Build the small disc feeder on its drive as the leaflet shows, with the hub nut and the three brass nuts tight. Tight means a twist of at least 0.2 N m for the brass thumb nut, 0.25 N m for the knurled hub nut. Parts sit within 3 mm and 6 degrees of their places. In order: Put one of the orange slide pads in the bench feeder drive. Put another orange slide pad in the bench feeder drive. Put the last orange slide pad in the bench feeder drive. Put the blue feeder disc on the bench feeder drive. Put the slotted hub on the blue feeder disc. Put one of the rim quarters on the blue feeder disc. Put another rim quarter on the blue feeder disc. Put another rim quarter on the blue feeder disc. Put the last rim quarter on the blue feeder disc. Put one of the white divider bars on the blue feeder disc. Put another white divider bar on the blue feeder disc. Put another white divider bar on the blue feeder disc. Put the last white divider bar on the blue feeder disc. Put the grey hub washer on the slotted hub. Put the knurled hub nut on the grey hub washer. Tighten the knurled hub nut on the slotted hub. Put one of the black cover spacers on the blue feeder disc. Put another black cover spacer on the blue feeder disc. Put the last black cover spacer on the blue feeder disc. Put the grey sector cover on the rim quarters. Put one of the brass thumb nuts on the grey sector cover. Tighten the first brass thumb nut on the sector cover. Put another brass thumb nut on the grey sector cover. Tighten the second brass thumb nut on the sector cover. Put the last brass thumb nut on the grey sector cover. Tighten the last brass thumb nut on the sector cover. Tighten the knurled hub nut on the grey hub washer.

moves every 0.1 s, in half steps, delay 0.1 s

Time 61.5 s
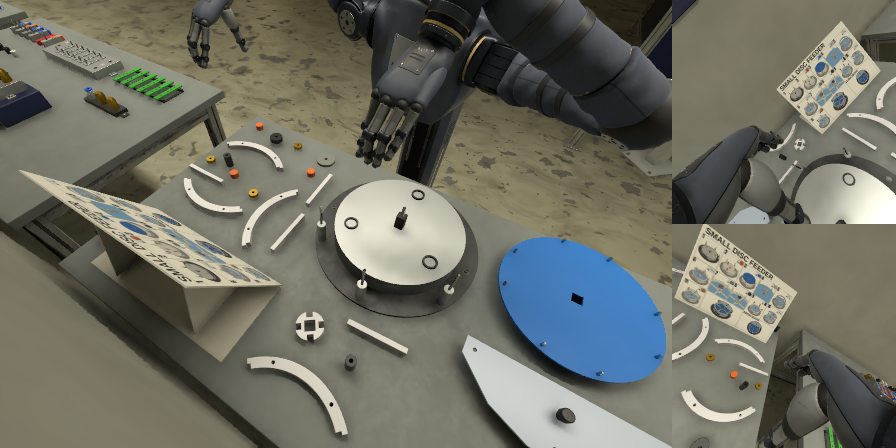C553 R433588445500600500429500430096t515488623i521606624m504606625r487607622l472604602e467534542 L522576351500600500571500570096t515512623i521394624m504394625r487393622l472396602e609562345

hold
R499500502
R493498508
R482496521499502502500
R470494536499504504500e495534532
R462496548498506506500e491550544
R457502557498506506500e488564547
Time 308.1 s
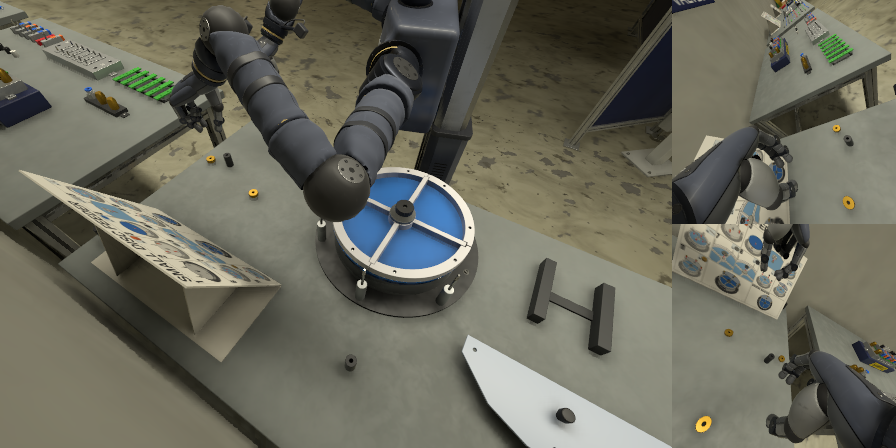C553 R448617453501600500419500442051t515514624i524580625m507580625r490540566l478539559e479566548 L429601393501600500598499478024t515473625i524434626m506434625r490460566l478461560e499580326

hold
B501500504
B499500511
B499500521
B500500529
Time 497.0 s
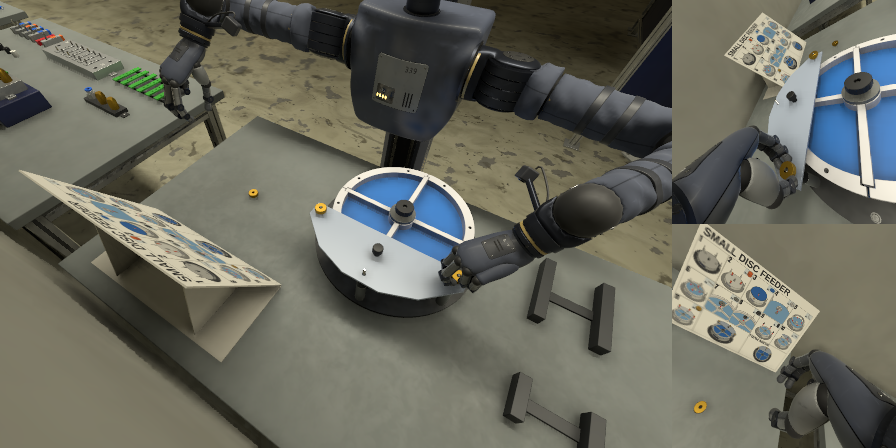C553 R423601405500600500433500426036t515521624i524572625m506572625r490540566l478539560e421579498 L560629317500600500600500494017t518468623i523435625m505436624r490458557l478458552e651583351

L499500502500604500500
L499498502500604500500
L499500502500604500500t495484495i500510497m501507498r499499500e417492448
L499500502501604498500
L498498499498602499500t491484495i499507498
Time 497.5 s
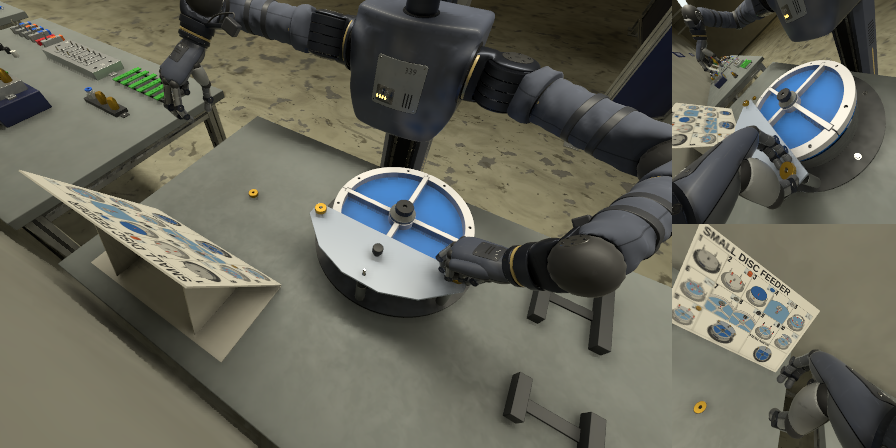C553 R423601405500600500433500426036t515521624i524572625m506572625r490540566l478539560e421579498 L560629317499600500553501415016t521468623i524437624m505437625r490458556l478458551e631581337

L496500499500570500500
L494500498500528500500t489486494i499502499m500509496
hold
Lt488485494i500504499
L499500502500500500500
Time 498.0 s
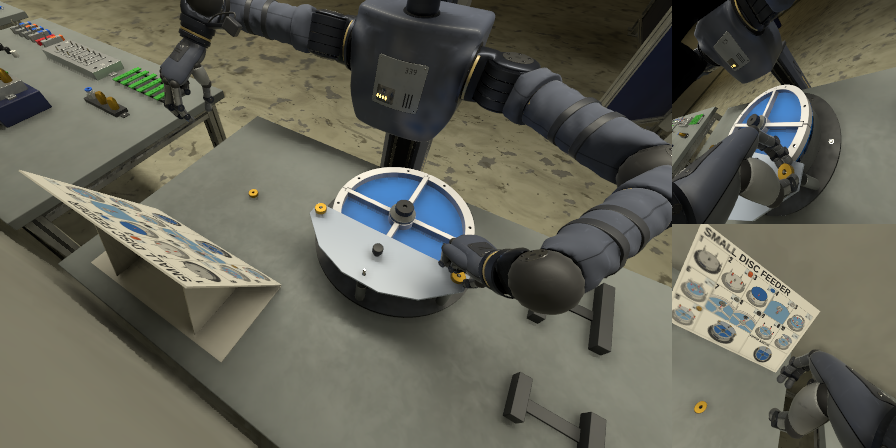C553 R424601405500600500433500426036t515521624i524572625m506572625r490540566l478539560e421579498 L560629317500600501515501401015t520468623i523438624m506436625r489457556l478458551e624581334

hold
hold
hold
L496500501t493485495i500502499
Lt495493498i500501500m500504499
L494500500496502499500t500501500i499500500m500499500
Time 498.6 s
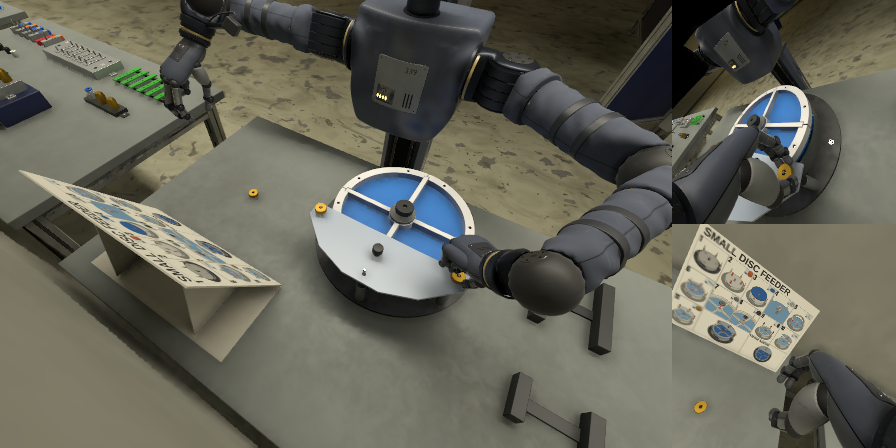C553 R423601405500600500433500426036t515521624i524572625m506572625r490540566l478539560e421579498 L561629317500600502515502401016t519468624i524439624m506436625r489457556l478458551e624582334

Lt500501500i500499500m500498500
Lt499503500i500497500m500497500
L496500499t498503500i500496500m500496500
R501500498 L498500499498502499500t497507500i500493500m500494500r500501502l500501502
Lt496507500i500494501r501503504
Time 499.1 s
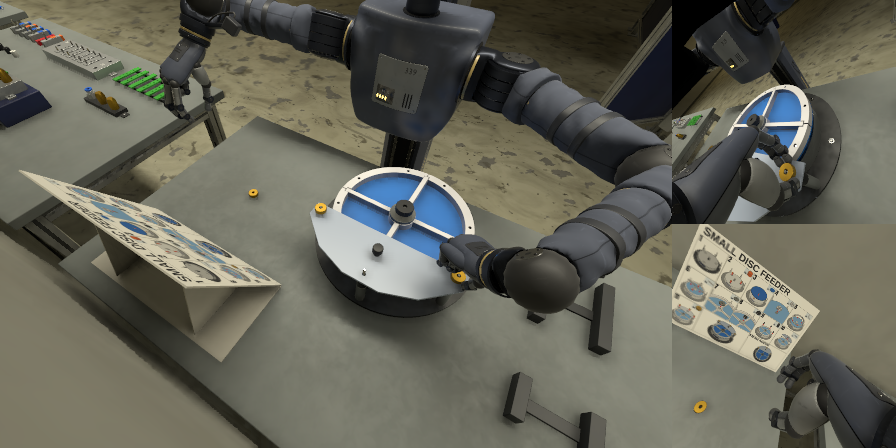C553 R423601405500600500433500426036t515521624i524572625m506572625r490540566l478539560e421579498 L560629317500600501513500401027t519474624i524433624m506430625r490458557l478458552e623581334

R500500500 Li500495501r500502506l501502505
Lr500501504l500501504
Lm501500500l500500503
L500500500500492500500i500499500r500500502l500500502
L500500500500458500500
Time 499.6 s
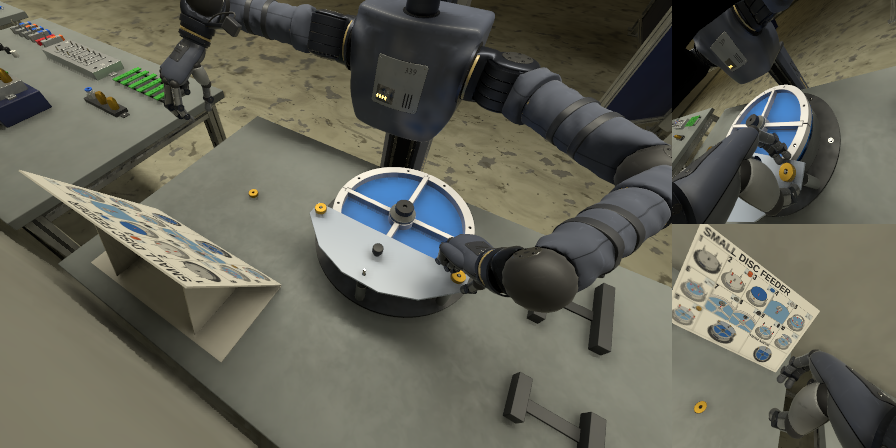C553 R423601405500600500433500426036t515521624i524572625m506572625r490540566l478539560e421579498 L559629317500600500519500402036t516479624i524428625m507428625r490460563l478460557e624581334

L502500501499420502500r500500502l501500501
L504500501499402502500r500500502l501500501e580504538
L504498501500400500500r500500502
R499500502 L502498501500400500500
L499500502499398502500l500501501
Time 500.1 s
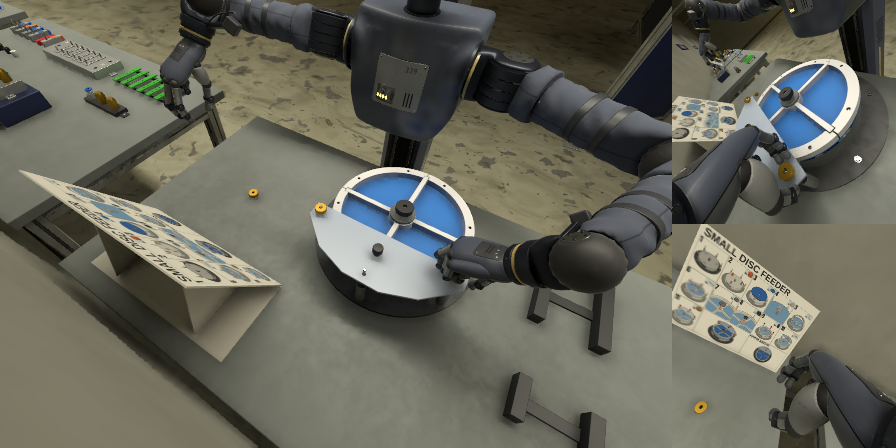C553 R423601405500600500433500426036t515521624i524572625m506572625r490540566l478539560e421579498 L560629317501600500584499445036t516479624i524428625m507428625r490460566l479460559e643583344

L499498502499398502500
L501498503499400502500
L499498502499406502500
L499500502499414502500
L497500501499416502500
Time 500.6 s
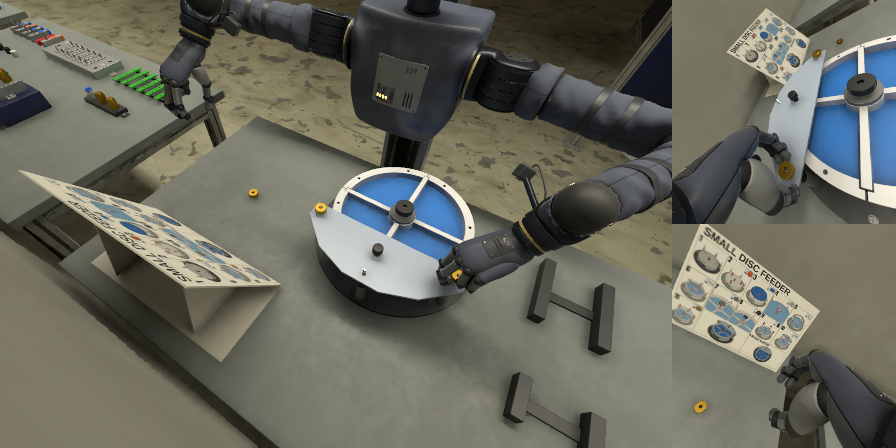C553 R423601405500600500433500426036t515521624i524572625m506572625r490540566l478539560e421579498 L560629317500600500595500531036t516479624i524428625m507428625r490460566l478461559e656584356

L497500501500416500500
L497498501500426500500
L498498499497458501500
L503500499
hold
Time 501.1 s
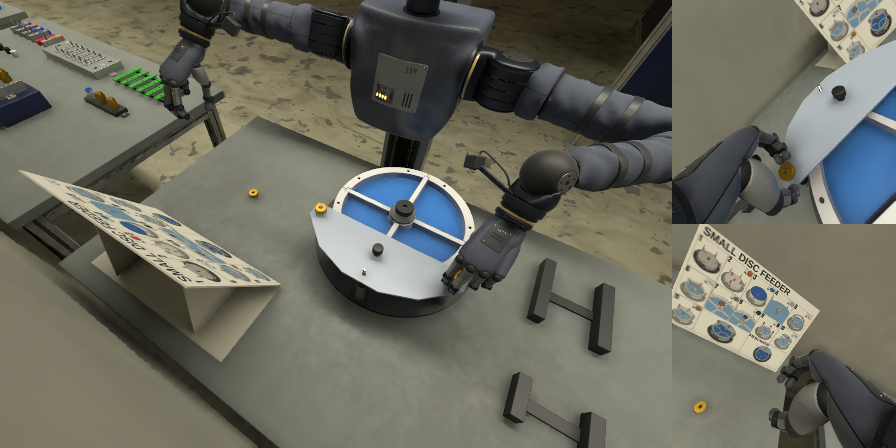C553 R423601405500600500433500426036t515521624i524572625m506572625r490540566l478539560e421579498 L560628317499600499569501572036t516479624i524428625m507428625r490460566l478461559e655584356

L502500501503500499500t499495500i500505500m500506500
L497500501t499489500i500512500m500512500e496492499
Li500512500m500512500
Lt500490501i500502500m499500500
Lt501496498i499503498m499504497
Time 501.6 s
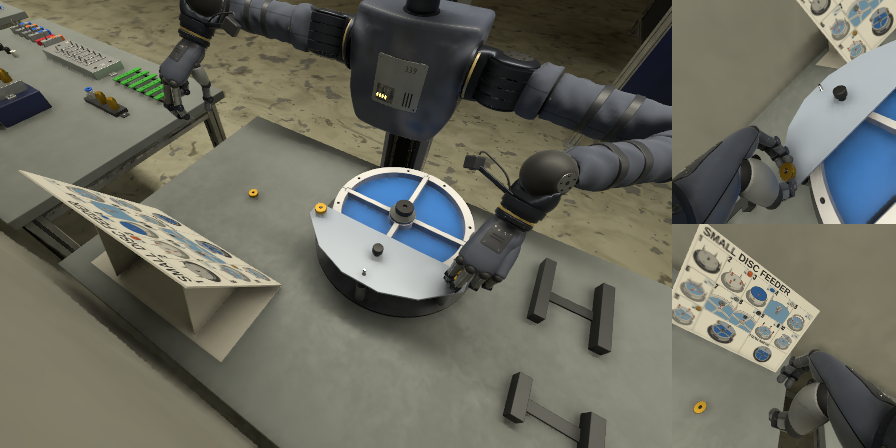C553 R423601405500600500433500426036t515521624i524572625m506572625r490540566l478539560e421579498 L560628317500600500569500573020t514470625i524435626m506434626r490460566l478461559e655583355

L503502503t502484494i498508497m499509495r500500497l501500498
L502502501t503475489i498515495m499516493
Li498515495r500500497l501500497
Lt503474490i498516495m500517494r500500497
Ll501500498
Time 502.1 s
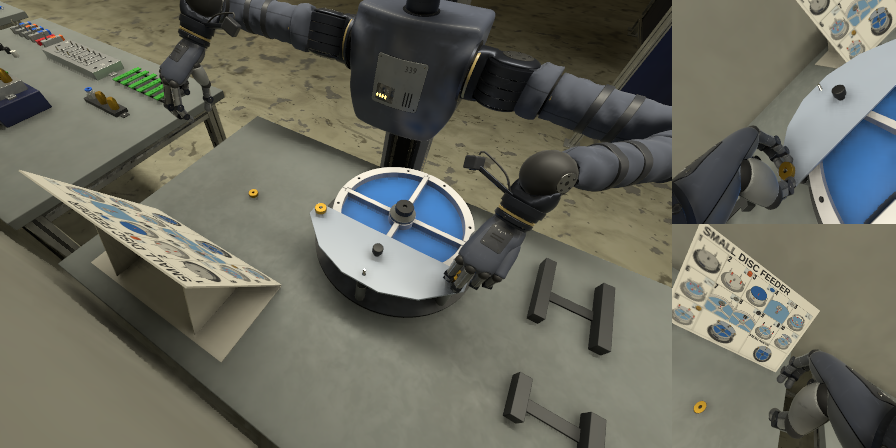C553 R423601405500600500433500426036t515521624i524572625m506572625r490540566l478539560e421579498 L560629317500600500569500572017t514468623i524437625m505436625r490460562l479461556e655583355

Lm500517493r500500497l500500498
Lt504474489l500500498
R502500501 Lr500499497l500499498
L502500501500504500500
L502500501500518500500r500499498l500499498
L502500501500530500500
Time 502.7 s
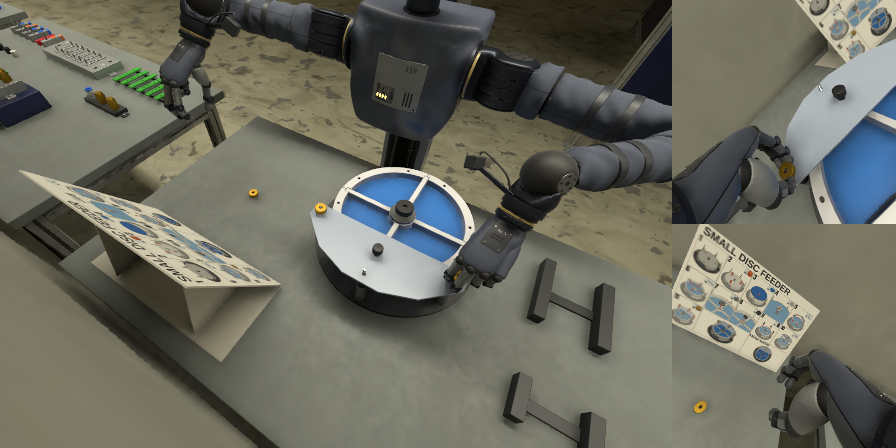C553 R423601405500600500433500426036t515521624i524572625m506572625r490540566l478539560e421579498 L560629317500600500571500570017t515468623i525437625m506436626r490460558l479460553e656583356

L502500501500536500500
L500500500500538500500i496516494r500499499l500499499
L499500502500538500500
L501498503500538500500t499474490m500514494r500499499l500499499
L501500503500538500500
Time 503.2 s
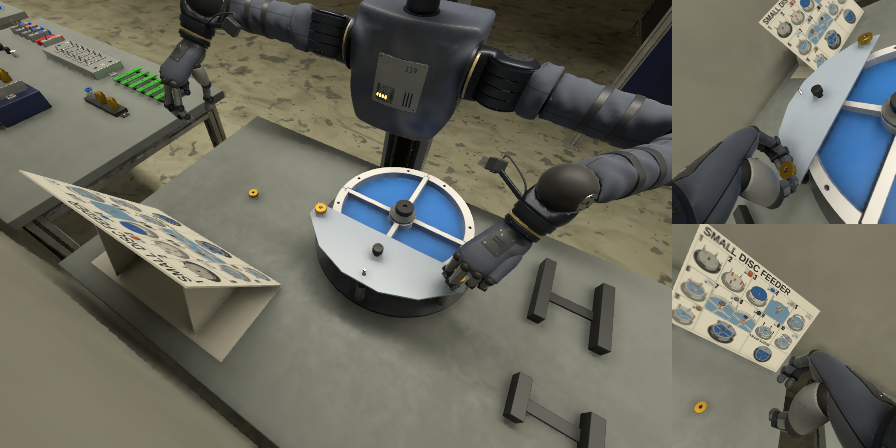C553 R423601405500600500433500426036t515521624i524572625m506572625r490540566l478539560e421579498 L560629317500600500590500543016t520468623i523436626m505438625r490458557l478459551e656584356

L501500504500540500500t495475489m501512494r499498499
L501498504500540500500
L501500504502540501500t492475489i498518493
L501500504502540501500
L500498506501540498500t490475489m500511495
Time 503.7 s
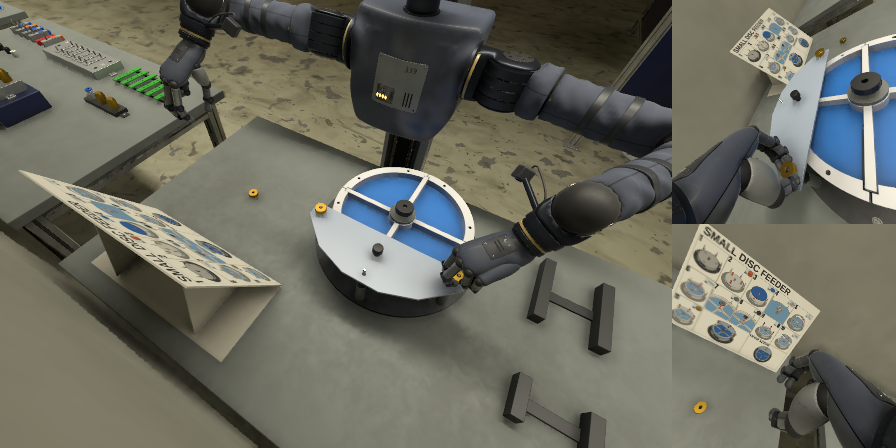C553 R423601405500600500433500426036t515521624i524572625m506572625r490540566l478539560e421579498 L560629316499600500599501510015t522468623i523435626m506439625r490457556l478458551e654584354

Re502500501 L500498506501540498500e483492483
L502498507500540500500t489475489
L502498505500540500500
L502500505501536498500t487475489
L502498507500522500500
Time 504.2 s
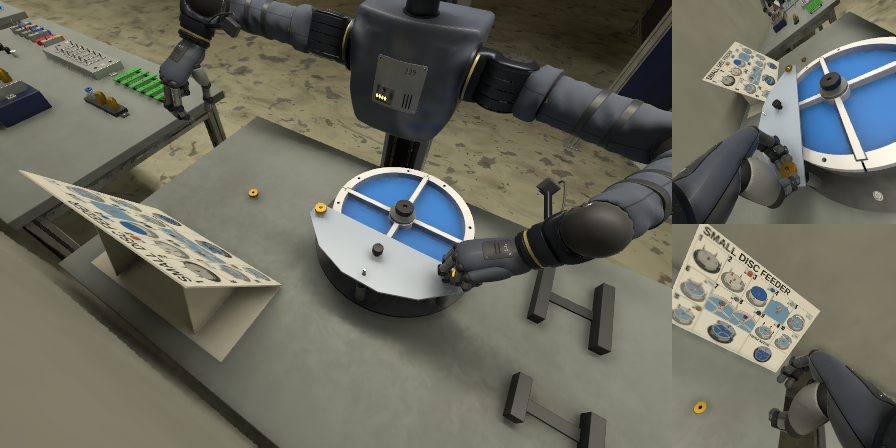C553 R423601405500600500433500426036t515521624i524572625m506572625r490540566l478539560e421579498 L560629316499600500597501477015t522468623i523435625m505440625r490457556l478458551e649583349

L502498507500510500500t486475489
hold
Lt485475489
L501498503500500500500
hold
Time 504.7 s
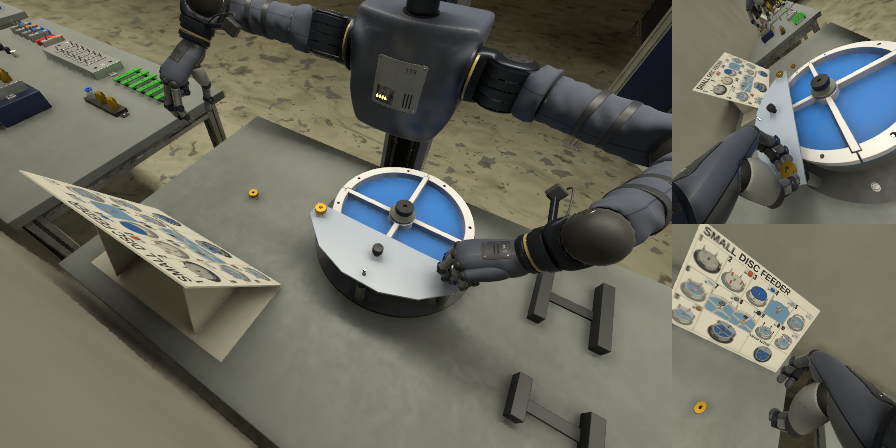C553 R423601405500600500433500426036t515521624i524572625m506572625r490540566l478539560e421579498 L560629316499600499596501472014t511467623i524435625m505440624r490457556l478458551e649583349

Lt496477490m501509496
Lt515486495i498516495m499509495
Lt514492499i498517495m499511495
Lt513493499m499512495
Lt512492498i496517494m500513494
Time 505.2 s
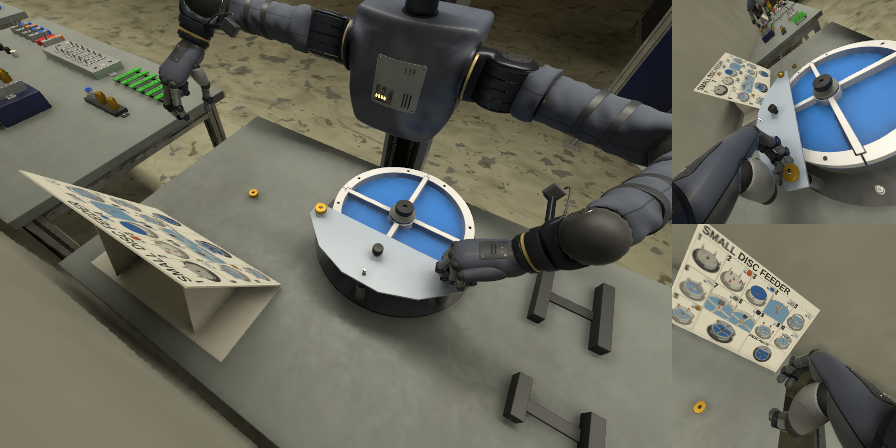C553 R423601405500600500433500426036t515521624i524572625m506572625r490540566l478539560e421579499 L559628316499600499596501472000t505448616i525439625m506442624r490457556l478458551e648583349

Lt512492497i496519494m499515494
Lt510494497i497517494m499512494r500500501l500500501
L513504506501504498500t508507503i498507497m499502498r500500503l501502502
L513504506503506497500t506523506i499493499m501488500r500501506l501501504
L513504505503504497500t506529507i498489500m500483501r500502506l501502505
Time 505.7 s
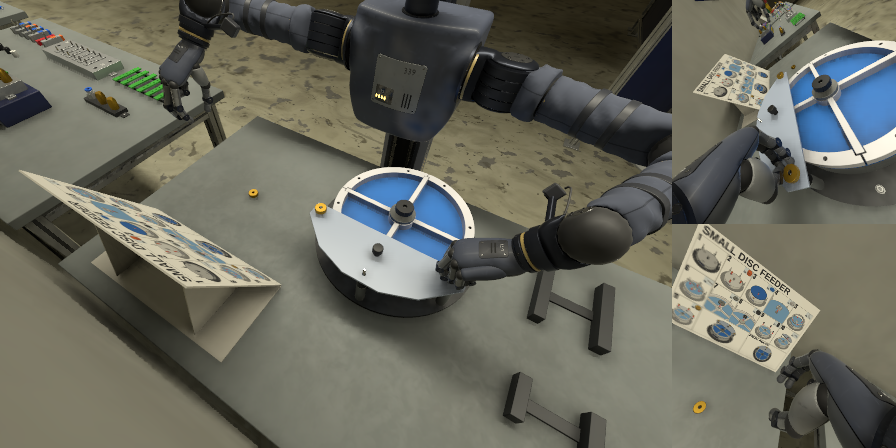C553 R423601405500600500433500426036t515521624i524572625m506572625r490540566l478539560e421579499 L558628316499600500595501470000t504450615i524438625m506440624r490457559l478460553e648583348

L513504505t508532508i499488500
Lt511530507m500494501
Lt510516503i500498500m500499500r500500502l500500502
L498500499500502500500t504501501r500500502
R497500501 L496500501t500495500r500500502l500500502
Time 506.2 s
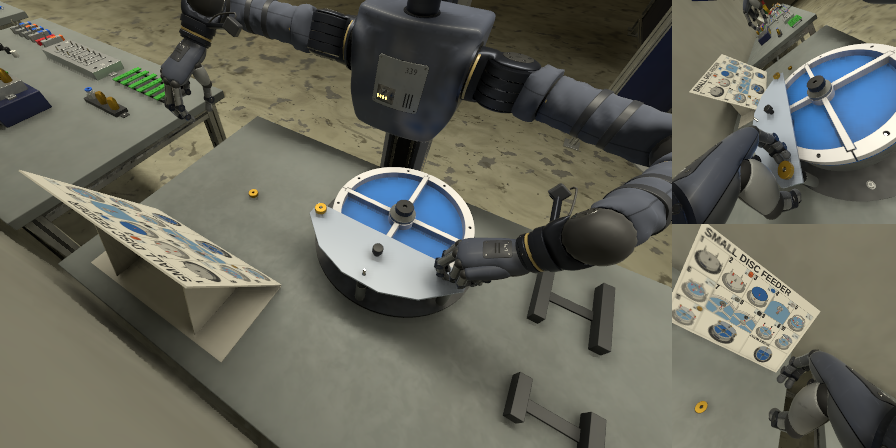C553 R423601405500600500433500426036t515521624i524572625m506572625r490540566l478539560e421579498 L560629317500600500595500469043t517486624i524428626m506427626r490459564l478461558e648583349

Lt498493500m500501500
Lt499496500r500501501l501500501
R508496496500496500500 L503488499
R524488487500486500500 L505464498
R543484479500476500500 L520450492500498500500
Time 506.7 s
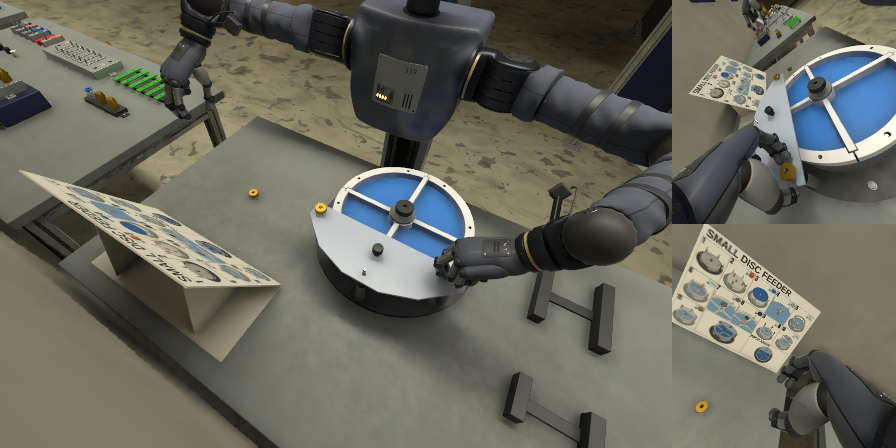C553 R427599404500600500438500421036t515521624i524572625m506572625r490540566l478539560e420578497 L561624316500600500595500468036t515479624i524428626m506428626r490460566l479461559e648582348

R562492473500470500500 L549454481
R568512469500466500500 L573470472500496500500
R559540472500464500500 L584486466
R543562481500464500500 L586496464500498500500
R527576488499466497500 L584500466500498500500
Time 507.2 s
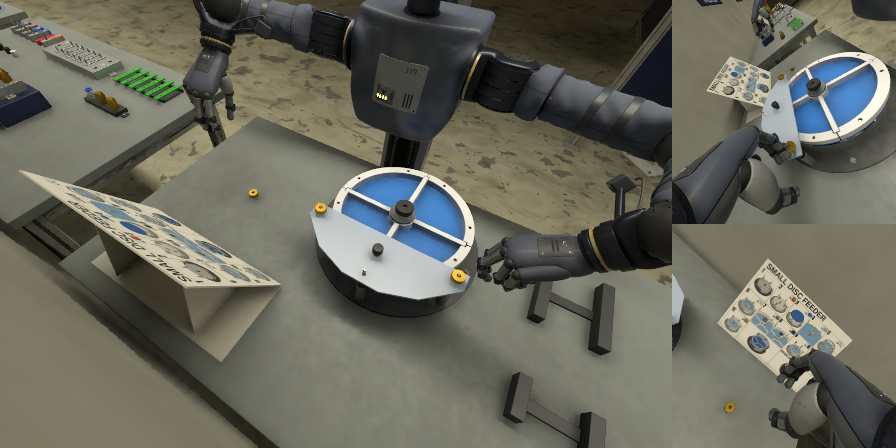C553 R441606397499600500463500407036t515521624i524572625m506572625r490540566l478539560e419578493 L579618309499600500596501471036t515479624i524428626m506428626r490460566l479461559e655583355

R517580493499466497500 L578500470501498498500
R512582496498464499500 L564500476501498498500
R508584496500464500500 L545500482
R505584498500464500500 L527500488501498498500
R503584499498466499500 L515500493
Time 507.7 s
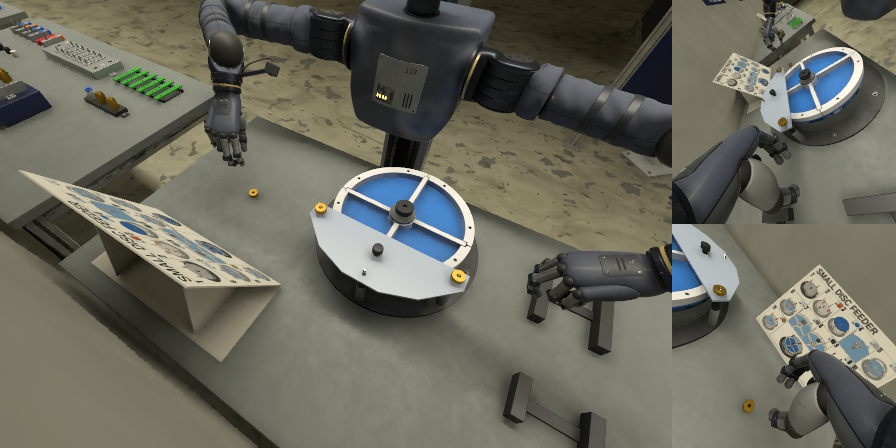C553 R444631396500600500500500400036t515521624i524572625m506572625r490540566l479539560e420583496 L595618303500600500596500473036t515479624i524428626m506428626r490460566l479461559e658584358

R503582499498466499500
R502576501500468500500
R500562500500474500500e496502492 Le500502500
R500542500498482499500
R500524500498488499500 L500500500
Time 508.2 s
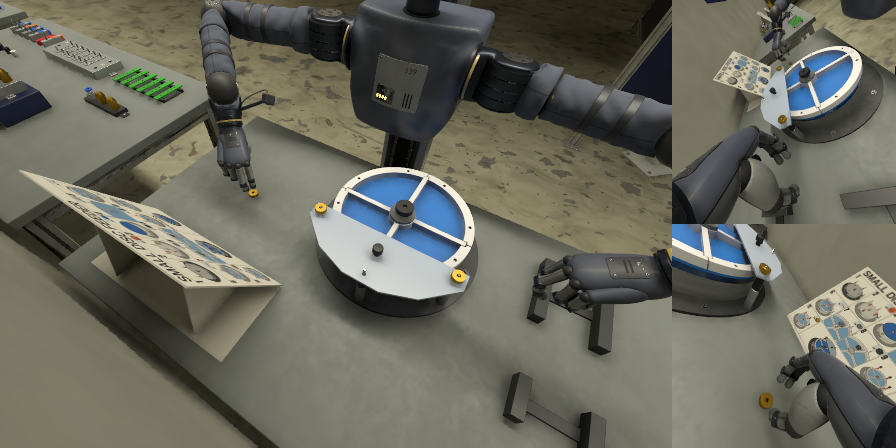C553 R444646395500600500522500402036t515521624i524572625m506572625r490540566l478539560e419586496 L595618303500600500596500473036t515479624i524428626m506428626r490460566l479461559e658584358

R499516502500494500500
hold
hold
hold
R502512501500498500500
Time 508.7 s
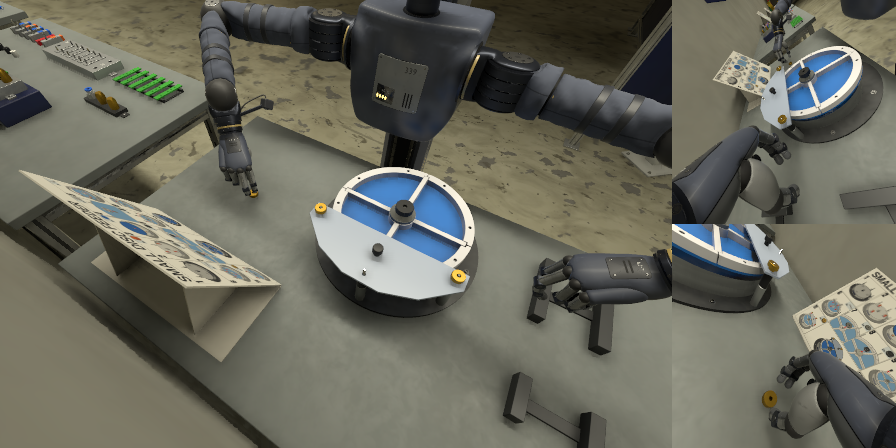C553 R444649396500600500525500403036t515521624i524572625m506572625r490540566l478539560e419586495 L595618303500600500596500473036t515479624i524428626m506428626r490460566l479461559e658584358

R502526501
R501532503502498501500
R501532503
R502526501
R500518500t500504500i500497500m500496500
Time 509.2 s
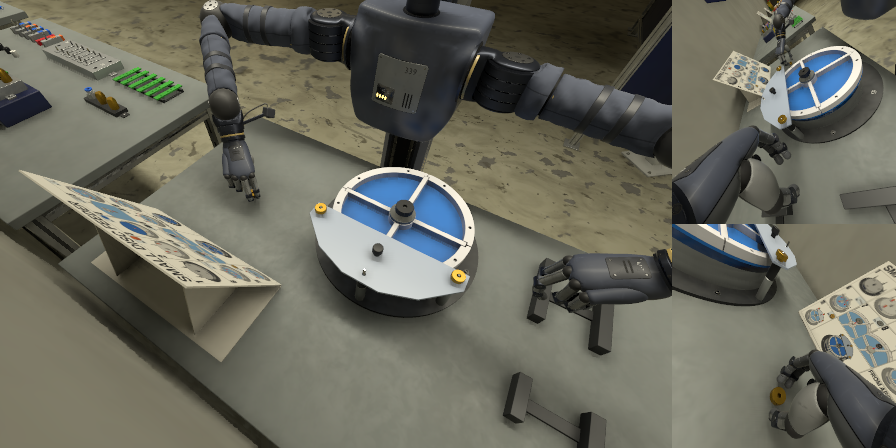C553 R445656396500600501526501404036t515521624i524572625m506572625r490540566l478539560e419587493 L595618303500600500596500473036t515479624i524428626m506428626r490460566l479461559e658584358

R500510500t500512500i500489500m500488500
hold
Rt501503499i499500500m500499499l500500499
Rt501509497i499500499m500498498r500501498l500501498
Rt502517494i499495498m499494496r500500497l501500497
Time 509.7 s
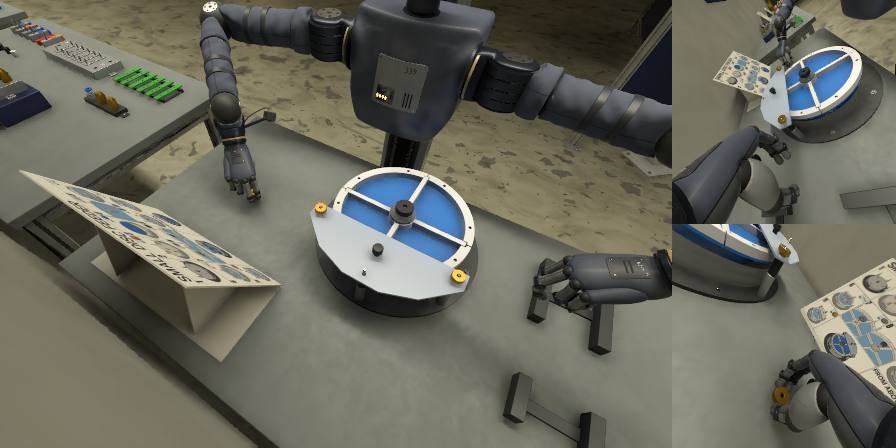C553 R445657396500600501526501404020t515531624i524565625m506566625r490541565l478539558e419588493 L595618303500600500596500473036t515479624i524428626m506428626r490460566l479461559e658584358

Rt501518494i499492497m499490496r500500497l501501497
Ri499490497m499489496r500500497
Rt500510498i499494499m500493498r500500497l501501498
Rr500500497l500500498
Rt501511497r500500497l500500498
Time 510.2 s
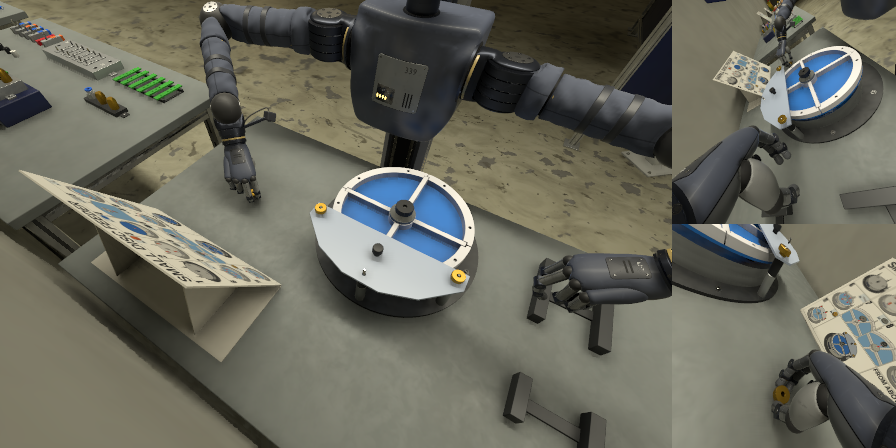C553 R445657396500600501526501404019t515531624i524564625m506565625r490540560l479540555e419588493 L595618303500600500596500473036t515479624i524428626m506428626r490460566l479461559e658584358

Rt501513496i499494498m500492498l500500498
Rr500501497l500501498
R500494500
R500470500
R501442498r499501499l500501499
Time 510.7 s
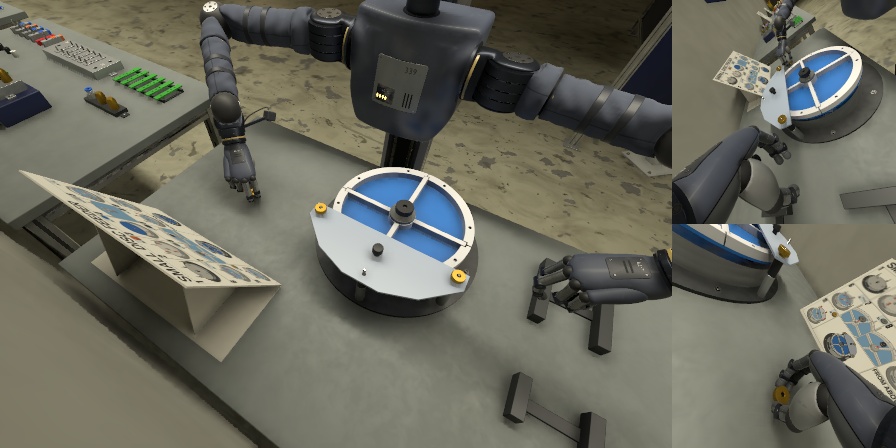C553 R445653396500600501526500403018t515531624i524564625m506564625r490541557l478541552e419587494 L595618303500600500596500473036t515479624i524428626m506428626r490460566l479461559e658584358

R505418493
R513406488
R523404476i499494499r500502499l500500499 L501500498
R532412462500500500500
R545426450t500513496e484466435
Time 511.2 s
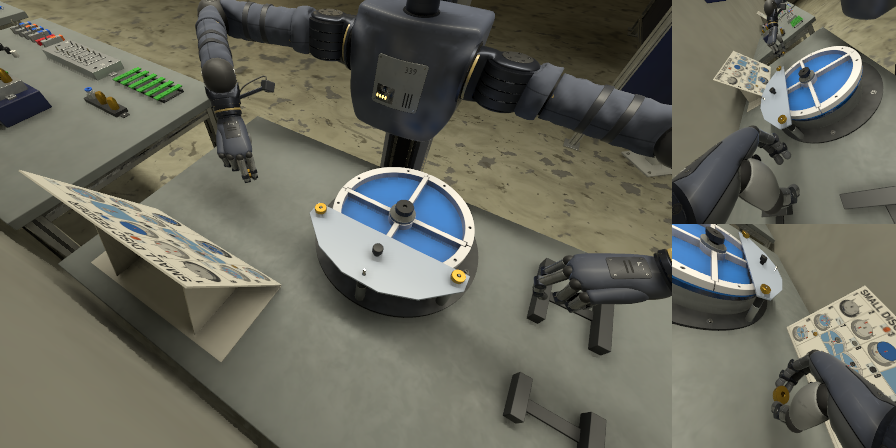C553 R449631391500600500526500403018t515531624i524564625m506564625r490543556l478542551e418583490 L595618303500600500596500473036t515479624i524428626m506428626r490460566l479461559e658584358

R555442439
R562462431
R566478426
R569490422
R569496422e511476389
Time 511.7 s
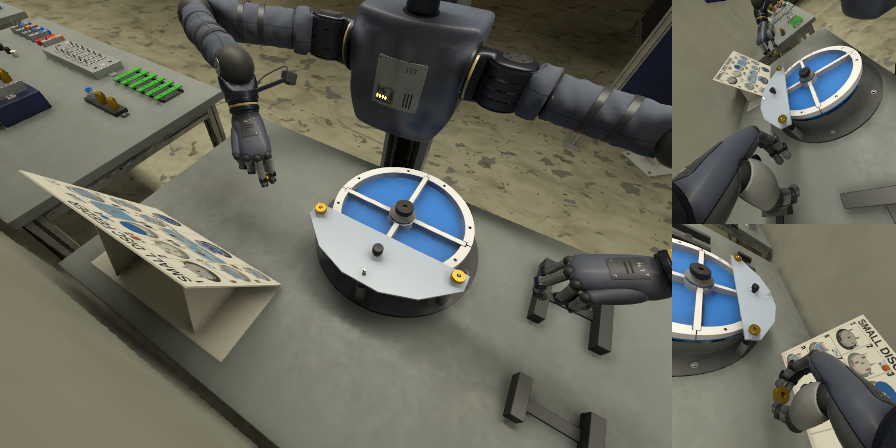C553 R469622370500600501526501404018t514531624i524564625m506564625r490543556l478542551e416575463 L595618303500600500596500473036t515479624i524428626m506428626r490460566l479461559e657584358

R569500424t502515495i499493497m500491496e521476391
R569500424t502517495i499492498m500490496e529480393
R571500423t502519493i499491497m500489495
R571500423t502519494
R569500424
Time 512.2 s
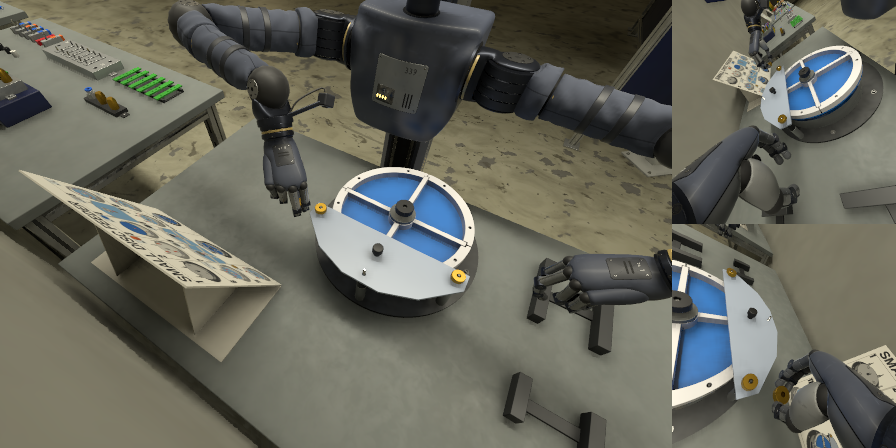C553 R486622351500600501526501404017t514531624i524563625m506564625r490543556l478542551e424570434 L595618303500600500596500473036t515479624i524428626m506428626r490460566l479461559e658584358

R569498424
R569498424e560492413
R569500424e564492419
R569500424497502501500e566498426
R566500426e571502429
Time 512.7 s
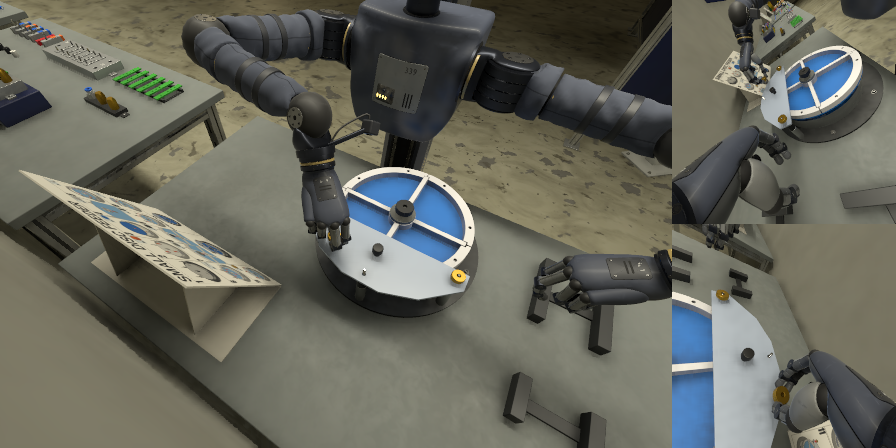C553 R505622331500600501526501403018t514531624i524563625m506564625r490543556l478542551e441569411 L595618303500600500596500473036t515479624i524428626m506428626r490460566l479461559e658584358

R555500439
R541500455
R523502472
R509504486t502517495i498494498m499491497
R504504495t502514495m500492497
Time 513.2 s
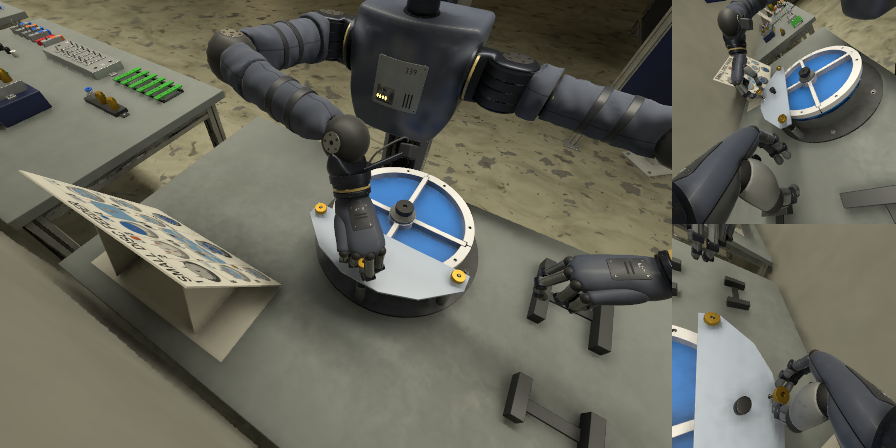C553 R515622320499600500526500403018t514531624i524563625m506564625r490543556l478542551e452570401 L595618303500600500596500473036t515479624i524428626m506428626r490460566l479461559e657584358

Rt502513496i499495498m500493497
hold
R497500501
hold
hold
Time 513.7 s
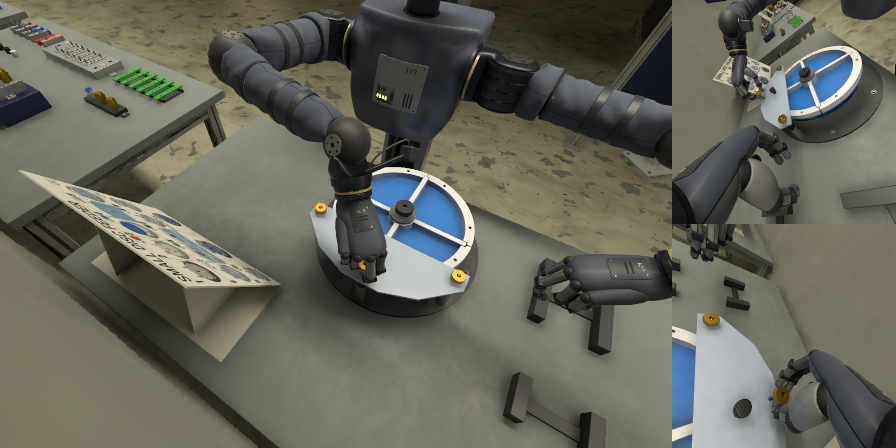C553 R515623320500600500525500403018t515530624i524563624m506564625r490543556l478542551e452571401 L595618303500600500596500473036t515479624i524428626m506428626r490460566l479461559e657584358

R500500500
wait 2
R502500501
R504504501503500499500
R504508501
R502510501
R499508502
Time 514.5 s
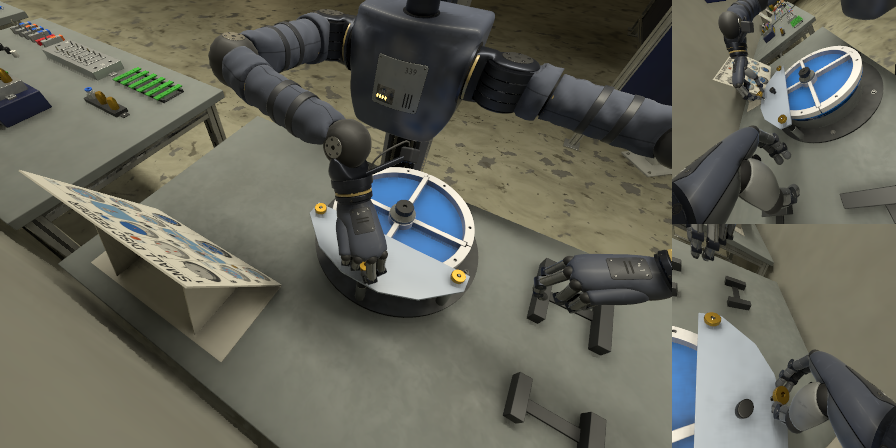C553 R516624320500600501525501403018t515530624i524563624m506564625r490543556l478542551e453572401 L595618303500600500596500473036t515479624i524428626m506428626r490460566l479461559e657584358

R499506502
R498506499
R500508500
R500512500
R499512502
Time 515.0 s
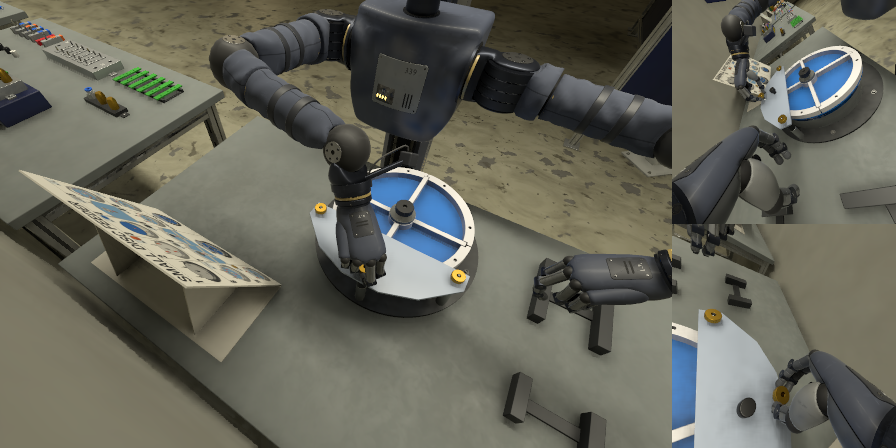C553 R516626320500600501525501403018t515530624i524563624m506564625r490543556l478542551e453573401 L595618303500600500596500473036t515479624i524428626m506428626r490460566l479461559e657584358

R499510502
Rt502514496
Ri499494499m500492497
hold
Rt502516495i499493498m499491497
R501500503500510500500t502519494i498491497m499490496
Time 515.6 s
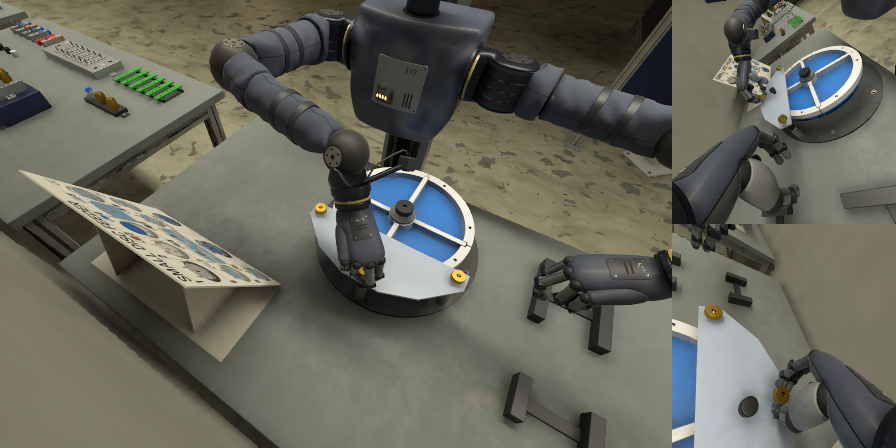C553 R516628320500600501525501403018t515531624i524563625m506564625r490543556l478542551e452574401 L595618303500600500596500473036t515479624i524428626m506428626r490460566l479461559e657584358

R501498503500542500500m499489496e520474492
R501498503497570501500m500489496
R502498501497582501500
R502498501499584502500e557500469
R502498501499586502500e559538463
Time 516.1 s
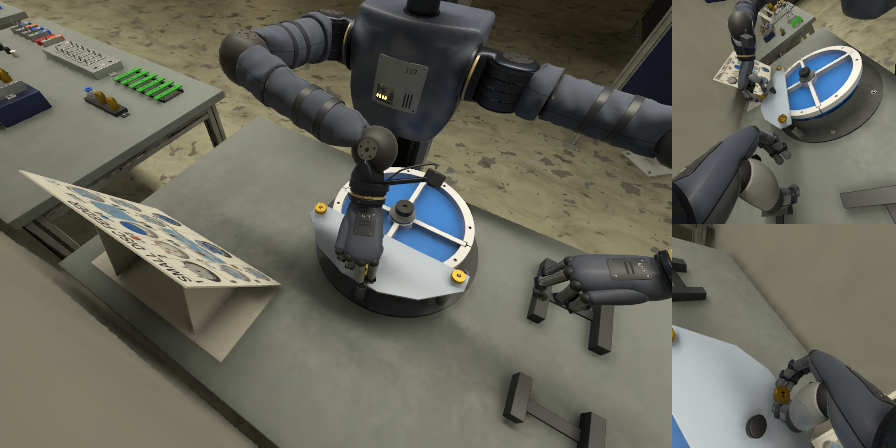C553 R516628320500600500467500405018t514532624i523564625m506565625r490543556l478542551e462569396 L595618303500600500596500473036t515479624i524428626m506428626r490460566l479461559e658584358

R502498501500586500500t502512496i499494498m500492497e561556464
R502498501500586500500t500503499i500499499m500498499
R501498503502574501500t500499500i500501500m500501500
R501498503501540503500t500498500i500502500m500502500
R499498502499498502500t500497500i500503500m500503500
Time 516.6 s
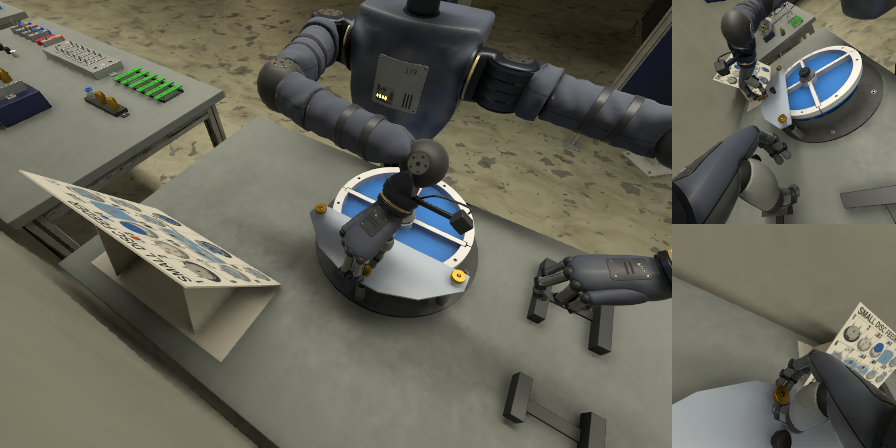C553 R516628320500600500417500444023t514529624i524566625m507568626r490543556l478542551e477577389 L595619303500600500596500473036t515479624i524428626m506428626r490460566l479461559e657584358

R497500501500450500500t500494500i500505500m500504499r500499501l500500501
R497500503501416498500t501493500i500507500m500505499r500498504l501498504
R497500503500402500500i500504500m500503500r500499503l500499503e414502534
R497500501500396500500r500498506l501498505
R499500502501394498500r500499504l500500503
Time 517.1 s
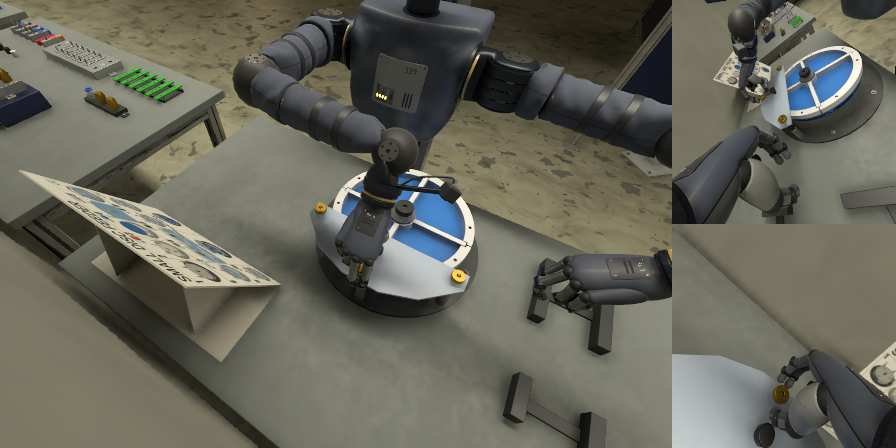C553 R516628320499600501483501401035t515522624i524573625m507572625r490541561l478540556e460578396 L595618303500600500596500473036t515479624i524428626m506428626r490460566l479461559e658584358

R497500501501398498500r500500504l500500503e442522533
R498498499499404497500r500500502l500500502e459510526
R498498499499410497500t500499501i500500501r500500502
R499498497499414497500r500500502l501500501
R499500497501416498500r500500502l501500501e509532493
